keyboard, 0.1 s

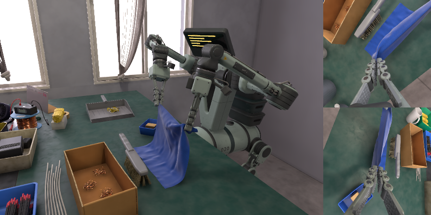R -13 298 943, -3 82 -57, -89 -28 -36, 3. L 92 302 705, -26 96 -11, 18 16 97, 2. Camera 1244, 0 32 95, 100 0 0

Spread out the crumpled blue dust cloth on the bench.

R> d7 f8 w3 l1 z3 L> d7 f8 w3 l1
